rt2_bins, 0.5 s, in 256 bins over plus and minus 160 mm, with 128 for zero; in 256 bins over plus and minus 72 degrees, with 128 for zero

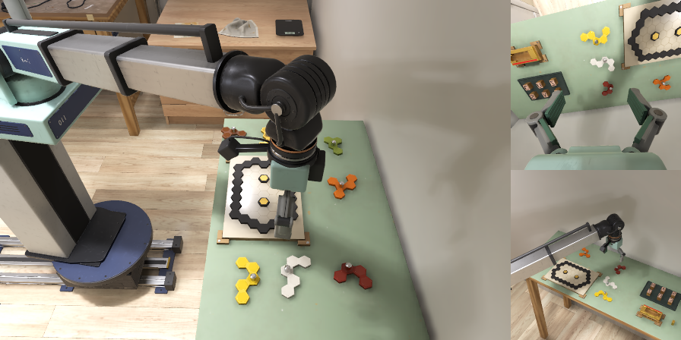R 817 -408 1137, 0 0 -100, 0 100 0, 96. Base. Camera 826 -778 1606, -11 69 -72, 99 16 0

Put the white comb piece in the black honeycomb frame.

0 132 138 97 128 128 120 101 128 128 128
